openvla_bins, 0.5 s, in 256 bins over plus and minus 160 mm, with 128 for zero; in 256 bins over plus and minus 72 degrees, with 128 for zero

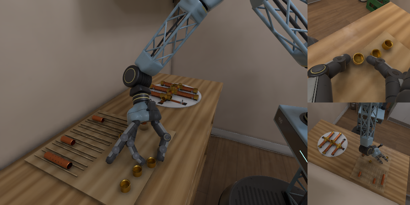R -10 169 538, 18 93 -33, -94 7 -33, 38, tips 0 -32 176, 30 124 157, 0 29 178, -30 123 158. Base. Camera 437, 1 -88 -47

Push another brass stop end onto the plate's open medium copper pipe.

128 130 129 128 128 128 17 128 135 128 128 128 128 128 120 128 128 128 128 128 128 128
